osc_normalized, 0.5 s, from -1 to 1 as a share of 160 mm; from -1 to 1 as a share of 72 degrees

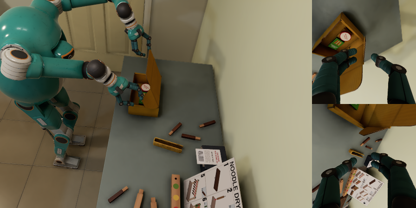R 535 -274 1078, 67 5 -74, 66 43 62, 33, tips 0 -25 145, 12 24 146, -12 24 147. L 552 68 1076, 50 -12 -86, 61 75 25, 33, tips 0 25 145, 12 -24 147, -12 -25 146. Base. Camera 580 -1001 1956, 4 63 -77, 99 5 10

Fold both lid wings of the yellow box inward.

[0.043, 0.132, 0.007, -0.523, -0.037, 0.582, 0.48, 0.000, 0.000, 0.000, 0.000, 0.000, 0.000, 0.000, 0.000, 0.000, 0.000, 0.000, 0.000, 0.000, 0.000, 0.000, 0.48, 0.000, 0.000, 0.000, 0.000, 0.000, 0.000, 0.000, 0.000, 0.000, 0.000, 0.000, 0.000]
